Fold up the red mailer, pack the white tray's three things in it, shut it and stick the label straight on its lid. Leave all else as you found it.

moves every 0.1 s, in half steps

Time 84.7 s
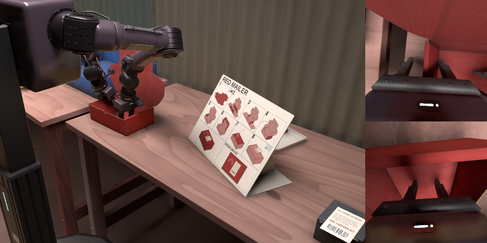C527 R439681603485598513434500425044e491574545 L419677638528591531575500434068e342574648

hold
L501502502500500500460
L501502502500500500460
L500500500501500502460
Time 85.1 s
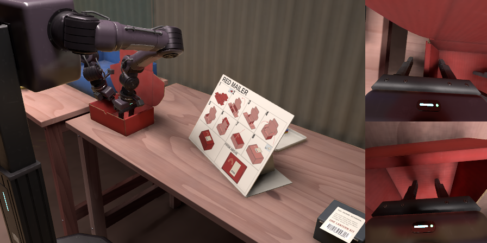C527 R439681603485598513434500425044e491574545 L419678638528591531575500434068e342574648

L500500500
L500500500500498500460
L498500501500498500462
hold
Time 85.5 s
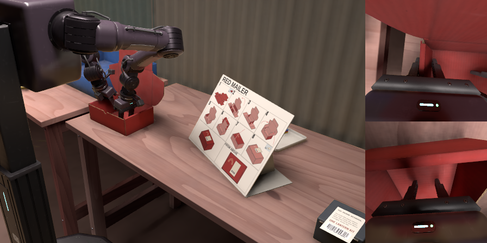C527 R439681604484598514434500425045e491574545 L420677637528591531575499434029e342574648

L492500508503500501500
hold
hold
R501518493500500500500 L499502503
